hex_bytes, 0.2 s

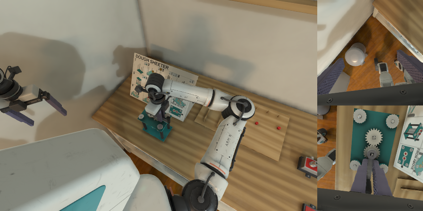R -57 697 380, 0 100 0, 54 0 84, 13. L -523 542 322, 0 100 0, 95 0 30, 128. Base. Camera 890, -8 84 54, 100 10 0

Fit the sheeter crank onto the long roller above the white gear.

80280183E8008027E5FFE800800800800800800000800800800
